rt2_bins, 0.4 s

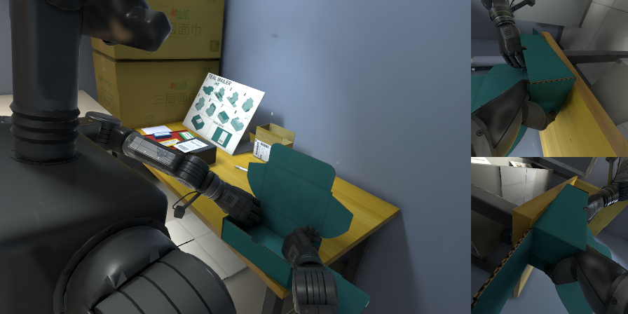R 531 -168 50, 94 -9 -32, 9 100 -3, 0, tips 14 43 123, 22 55 126, 6 53 126, -11 43 119, -28 49 109. L 527 37 25, 71 2 -70, 1 100 3, 5, tips 14 -38 123, 20 -58 124, 4 -58 124, -12 -57 122, -28 -58 109. Base. Camera -44 -362 549, 70 57 -43, 67 -74 10

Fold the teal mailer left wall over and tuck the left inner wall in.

0 128 128 128 128 128 128 255 128 128 128 128 128 128 128 128 128 128 128 128 128 128 128 129 129 128 112 126 113 255 128 128 128 128 128 128 128 128 128 128 128 128 128 128 128 128 128 128
